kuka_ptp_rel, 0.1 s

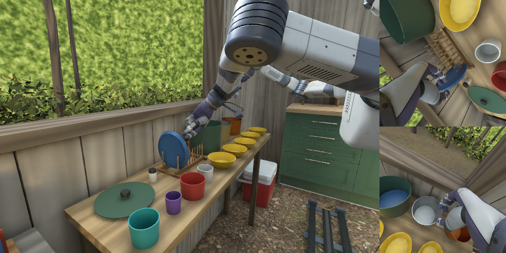R joints 77 52 -51 91 72 -80 37, 638 -280 285, 0 26 -97, 100 0 0, 20, tips 15 29 125, 24 65 126, 6 64 125, -10 40 67, -21 39 60. L joints 112 39 -121 107 58 -67 -7, 614 243 174, 42 74 -52, -48 67 56, 20, tips 15 -30 124, 24 -64 125, 6 -65 125, -10 -40 66, -21 -39 59. Torso joints 656. Base. Camera 226 785 362, 55 -80 -24, -82 -57 0

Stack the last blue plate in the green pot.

R: GRIP(19.8)
L: PTP_REL {A1 -0.69, A2 0.23, A3 -0.26, A4 -0.74, A5 -0.61, A6 0.79, A7 -0.30}
L: GRIP(20.0)
